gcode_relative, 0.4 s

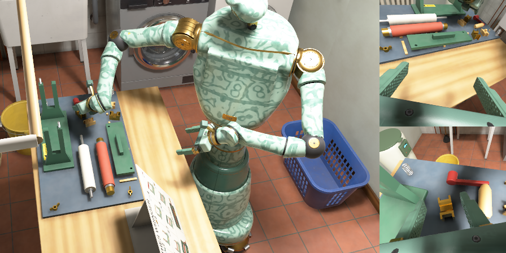R 216 -635 88, -39 -66 -64, -86 50 0, 57. L 330 -137 173, 0 -85 -53, -100 -1 1, 110. Base. Camera 1549 125 1532, -69 -14 -71, -29 95 9

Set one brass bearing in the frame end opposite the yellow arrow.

T1 G91 G1 X1.8 Y0.1 Z-31.7 A0.2 B-0.4 C0.0 S57.4
